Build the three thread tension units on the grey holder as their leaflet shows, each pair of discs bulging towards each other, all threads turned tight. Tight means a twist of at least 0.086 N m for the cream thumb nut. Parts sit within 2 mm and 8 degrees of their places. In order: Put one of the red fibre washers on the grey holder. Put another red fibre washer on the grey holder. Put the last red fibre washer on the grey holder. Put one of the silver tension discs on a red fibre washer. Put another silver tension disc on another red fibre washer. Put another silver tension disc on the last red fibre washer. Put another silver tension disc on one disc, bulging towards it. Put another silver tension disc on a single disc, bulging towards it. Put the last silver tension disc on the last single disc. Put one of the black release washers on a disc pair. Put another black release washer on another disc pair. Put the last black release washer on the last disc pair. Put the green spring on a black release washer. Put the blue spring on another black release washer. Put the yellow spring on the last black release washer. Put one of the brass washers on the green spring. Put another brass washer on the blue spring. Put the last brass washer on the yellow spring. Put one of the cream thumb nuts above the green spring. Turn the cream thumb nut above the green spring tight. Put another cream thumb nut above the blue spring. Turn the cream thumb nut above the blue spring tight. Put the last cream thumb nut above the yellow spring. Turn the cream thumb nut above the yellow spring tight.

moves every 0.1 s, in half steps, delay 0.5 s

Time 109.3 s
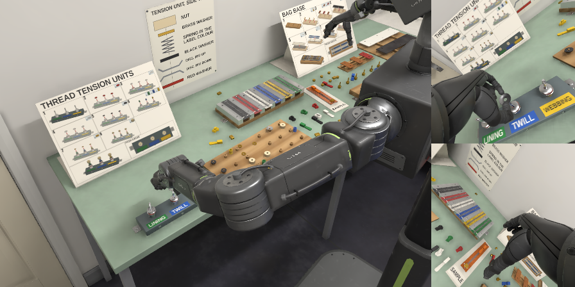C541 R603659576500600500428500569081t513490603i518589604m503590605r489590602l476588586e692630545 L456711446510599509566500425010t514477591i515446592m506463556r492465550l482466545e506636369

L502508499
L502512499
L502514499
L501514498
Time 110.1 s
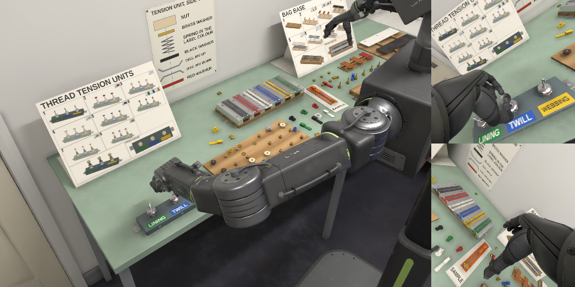C541 R603659576500600500428500569081t513490603i518589604m503590605r489590602l476588586e692630545 L456713446516598511566498425010t514477591i515446592m506463556r492465550l482466545e505636371

L502516499
L502516499
L502514499
L502512499
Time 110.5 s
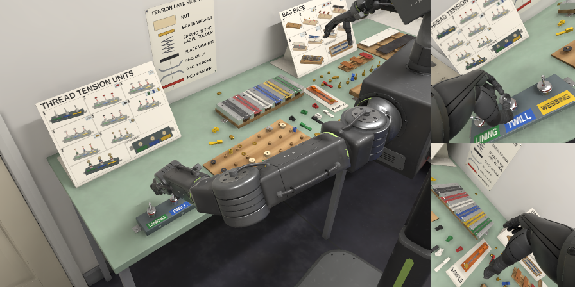C541 R603659576500600500428500569081t513490603i518589604m503590605r489590602l476588586e692630545 L456716446516598511566498425010t514477591i515446592m506463556r492465550l482466545e504637372

L501510498
hold
hold
hold
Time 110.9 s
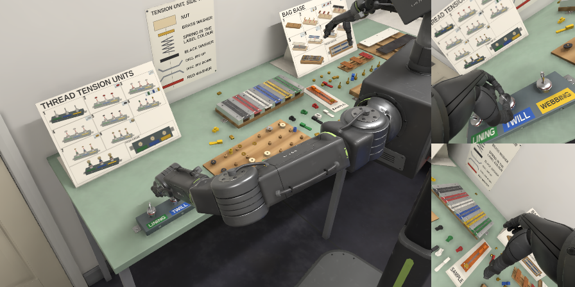C541 R603659576500600500428500569081t513490603i518589604m503590605r489590602l476588586e692630545 L456718446516598511566498425010t514477591i515446592m506463556r492465550l482466545e504637373

hold
Lt500499499i500502499
Lt500501500i500501500
Li500499500
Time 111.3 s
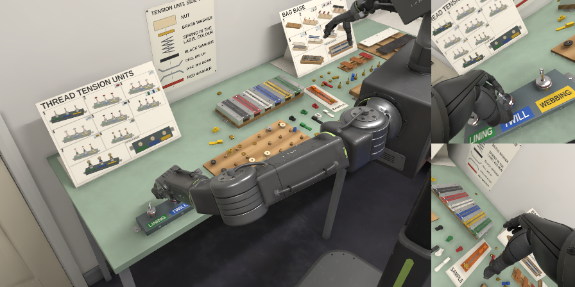C541 R603659576500600500428500569081t513490603i518589604m503590605r489590602l476588586e692630545 L456720446516598511566498425010t514477591i515446592m506463556r492465550l482466545e503638373

Lt500502500i500498500
Lt500503500i500497500
Lt499504500i499494500m500500502r500500502l500500501
Lm500500504l500502502
Lt500501500m500500505l500501503
